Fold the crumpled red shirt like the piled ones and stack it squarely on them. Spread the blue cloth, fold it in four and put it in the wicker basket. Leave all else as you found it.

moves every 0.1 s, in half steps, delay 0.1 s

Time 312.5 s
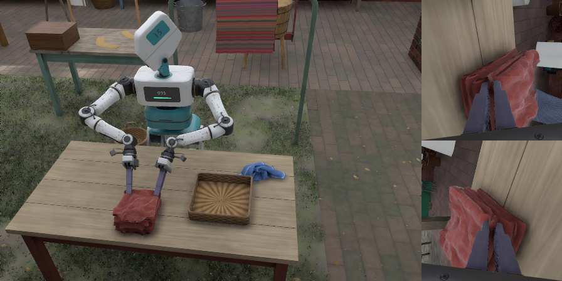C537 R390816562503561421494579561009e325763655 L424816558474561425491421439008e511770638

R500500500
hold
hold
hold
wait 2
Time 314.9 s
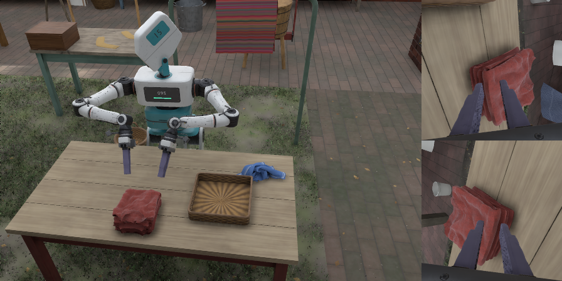C537 R387794577506576435497565576028e319747659 L431794571476576439489436424029e516755637

R489452496517504496500 L509452493516500498500
R487454490517504496500e508484497 L510454487516498498500e480462492
R486454488515504495500e516472493 L509454482514498497500e477462493
R485456483514504497500e517468494 L508456480514500497500
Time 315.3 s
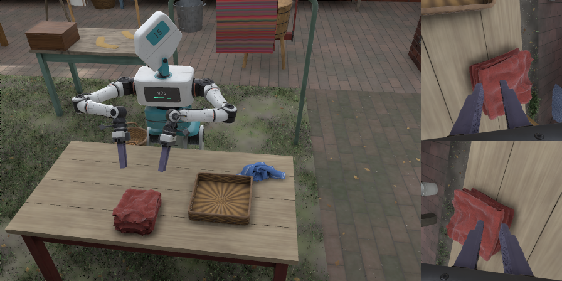C537 R384784576507583445501555583028e322742658 L433784569477583449488446417029e512747636

R485460483512502498500e521472491 L507460481512500498500
R492476488507502499500 L505476487506500500500
hold
hold
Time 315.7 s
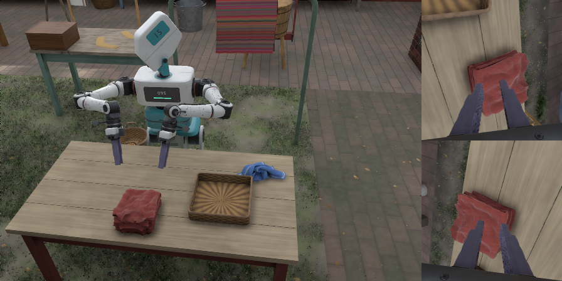C537 R382777573508587451503549587028e325738656 L434777566478587456487452413029e508743635

hold
hold
hold
R504506469491498501500 L489506470491500501497
R506512436483496504495 L476512441482500501494
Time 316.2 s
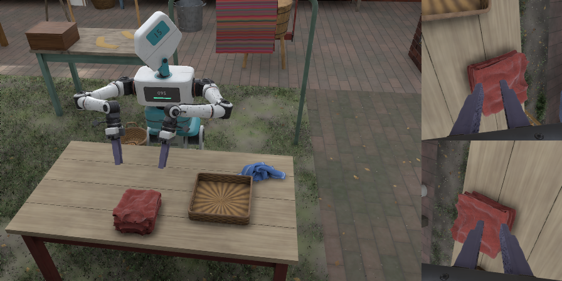C537 R382777571508585449502551586028e325739656 L433777563478585453488450415029e507744635

R508520426480496507500 L472518431480500503500
R509518428478496506491 L475518434480500503491
R510520433478496506500 L475520438479500504500
R508522436478496506497 L474522440477500504496
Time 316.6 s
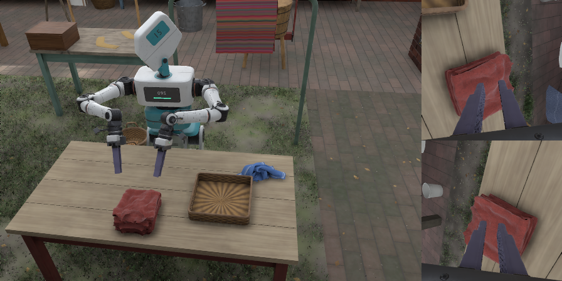C537 R384782555505577437497563577019e331742652 L427782549476577441489438423020e501748633

R509526441476496506500 L477526444477500504500
R505526444475496507497 L480526449477500504497
R507528451477496508500 L482528454477500504500e488524497
R507530455478496506500 L482530458480500503500e487522499
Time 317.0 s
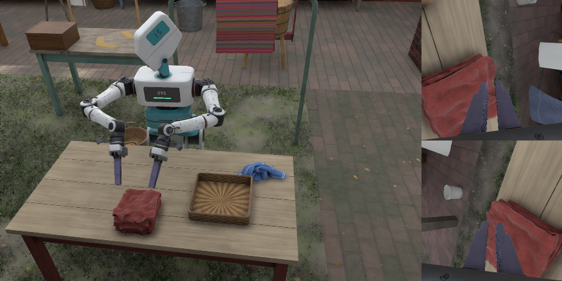C537 R386788543503566425491575565013e334748650 L422788537474566429490425434013e498754632

R506534459484496502500 L484534464484500502500
R504540463488498502500 L484538465488500502500
R504544467491500501500 L487546469490500503500
R505548472491500501500 L488548471490500503500
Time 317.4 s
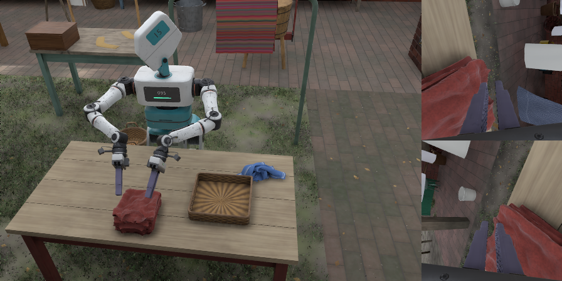C537 R387795535503559419488581558013e338755648 L419795530473559424491420441013e493760632

R503546477491500501500 L492546477491500501500
R502542484491500501500 L493542484491500501500
R500538489e512520496 L495538491
R500536494e509514499 L498536495
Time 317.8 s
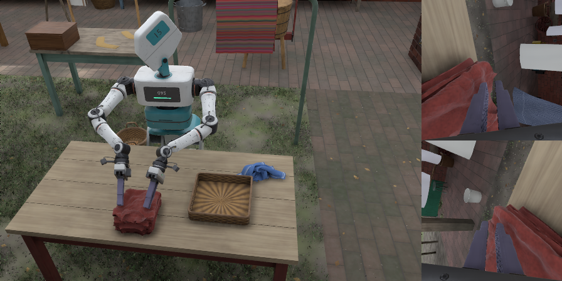C537 R387805530503554416488584553013e342761648 L417805526473554420492416446013e489766633

R501532496e509516499 L501532496
R499528497e506514500 L501528496
R498518495e507508499 L500520496
R497512492 L499512493
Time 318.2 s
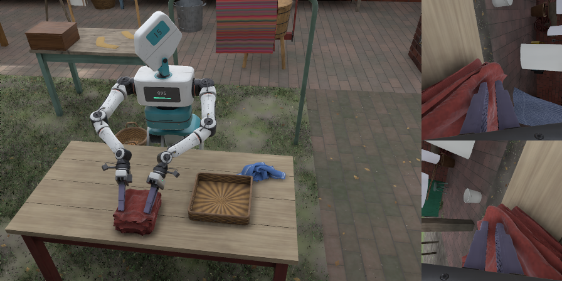C537 R387812529503554416488584553013e343764648 L417812525473553420492416446013e487769633

R497506490 L498504488
R498504488 L499502487
R500500489 L500500489
R499498493 L500498494
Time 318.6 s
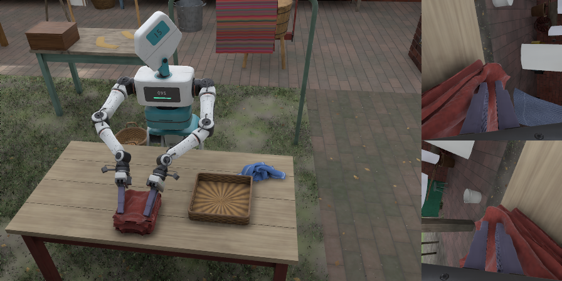C537 R387813527503554416488584553013e346764647 L417813523473554420492416446013e484769633

hold
hold
hold
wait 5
R500486500 L498486499
